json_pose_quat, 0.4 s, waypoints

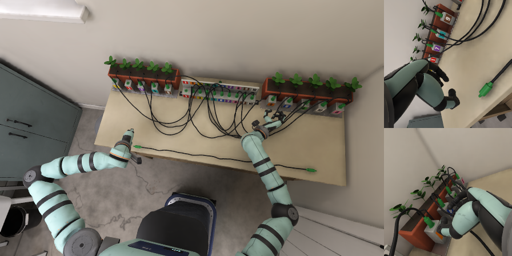R 716 -363 96, 97 3 -25, 2 -100 -2, 10, tips 14 24 91, 14 56 92, 5 37 63. L 483 280 75, 2 37 -93, -100 -3 -4, 11, tips 14 -23 91, 15 -56 91, 6 -37 62. Base. Camera 353 -139 940, 25 15 -96, 18 -98 -10
{"right": {"position": [0.716, -0.363, 0.096], "rotation": [0.017, -0.790, -0.003, -0.613], "gripper": 0.010, "thumb": [0.014, 0.024, 0.091], "index": [0.014, 0.056, 0.092], "middle": [0.005, 0.037, 0.063]}, "left": {"position": [0.483, 0.280, 0.075], "rotation": [0.144, -0.707, 0.681, 0.122], "gripper": 0.011, "thumb": [0.014, -0.023, 0.091], "index": [0.015, -0.056, 0.091], "middle": [0.006, -0.037, 0.062]}, "base": [0.000, 0.000, 0.000]}

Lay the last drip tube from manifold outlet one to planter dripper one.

{"right": {"position": [0.696, -0.380, 0.107], "rotation": [0.037, -0.764, -0.207, -0.610], "thumb": [0.014, 0.023, 0.091], "index": [0.014, 0.055, 0.092]}, "left": {"position": [0.483, 0.279, 0.075], "rotation": [0.145, -0.707, 0.681, 0.122], "thumb": [0.014, -0.023, 0.090], "index": [0.014, -0.056, 0.091], "middle": [0.006, -0.037, 0.063]}}
